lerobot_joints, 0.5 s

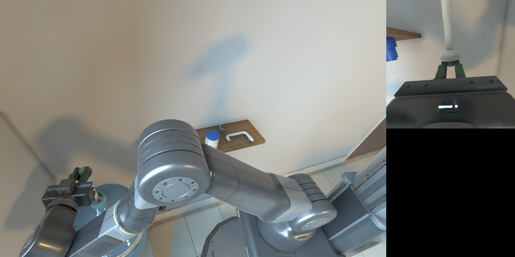R joints -9 61 72 -79 83 -47, 703 -136 940, 11 -97 -22, 99 11 0, 18. Torso joints 398. Base. Camera 402 235 1465, -8 -74 -67, -100 5 6
{"j1.pos": -8.5, "j2.pos": 61.2, "j3.pos": 72.4, "j4.pos": -79.0, "j5.pos": 82.8, "j6.pos": -46.6, "grip.pos": 17, "t1.pos": 397.9, "forward.pos": 0.0, "left.pos": 0.0, "turn_left.pos": 0.0}

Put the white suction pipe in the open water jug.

{"j1.pos": -8.4, "j2.pos": 71.6, "j3.pos": 70.7, "j4.pos": -80.2, "j5.pos": 81.0, "j6.pos": -38.1, "grip.pos": 0, "t1.pos": 398.0, "forward.pos": -0.1, "left.pos": 0.0, "turn_left.pos": 0.0}
